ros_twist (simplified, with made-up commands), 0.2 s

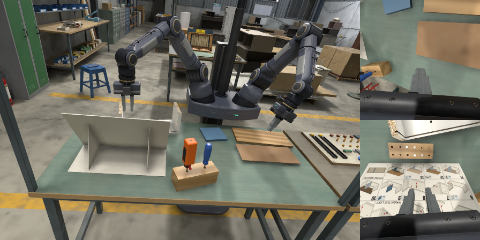R 452 -542 240, 6 3 -100, -12 99 2, 22. L 448 144 196, 9 -41 -91, 0 91 -41, 0. Base. Camera 1297 -367 682, -87 7 -49, 2 99 11

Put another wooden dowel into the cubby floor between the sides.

right_twist: {linear: {x: -0.107, y: -0.151, z: -0.191}, angular: {x: -0.02, y: 0.11, z: -0.19}}
right_gripper: {position: 0.022}
left_twist: {linear: {x: 0.000, y: -0.002, z: 0.000}, angular: {x: 0.00, y: 0.00, z: 0.00}}
left_gripper: {position: 0.000}
cmd_vel: {linear: {x: 0.000, y: 0.000}, angular: {z: 0.00}}
